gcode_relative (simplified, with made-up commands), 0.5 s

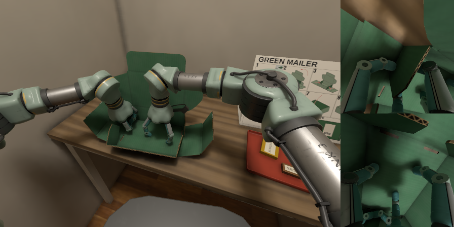R 507 106 819, -1 0 -100, -97 26 1, 81, tips 0 -52 147, 37 25 147, -45 20 147. L 548 259 812, 30 -7 -95, 79 -55 29, 0, tips 0 8 131, 10 -5 133, -5 -1 131. Base. Head 8 38. Camera 108 14 1250, 77 11 -62, 14 -99 0

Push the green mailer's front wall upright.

T1 G91 G1 X-51.2 Y13.3 Z54.1 A-2.1 B-6.3 C15.2 S81.2
T1 M100 (thumb) 0.0 2.5 -0.3
T1 M100 (index) 7.7 0.2 -1.0
T1 M100 (middle) 1.6 3.4 -0.7
T2 G91 G1 X-0.7 Y-0.2 Z0.6 A0.0 B0.0 C0.0 S8.9
